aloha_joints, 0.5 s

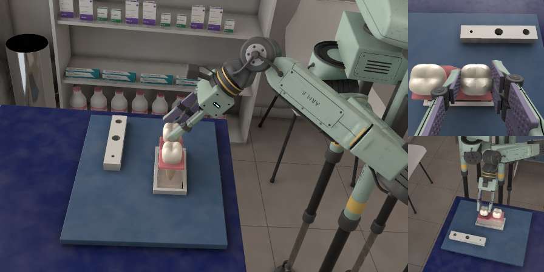R joints -110 95 58 136 86 77 -38, 589 217 122, 62 8 -78, 13 -99 0, 39. Torso joints 579. Camera 524 1002 725, 0 -79 -62, -99 -9 11
[-1.924, 1.654, 1.011, 2.367, 1.508, 1.342, -0.659, 0.33, 0.579]

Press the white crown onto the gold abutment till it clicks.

[-1.921, 1.659, 1.008, 2.365, 1.506, 1.345, -0.660, 0.25, 0.580]
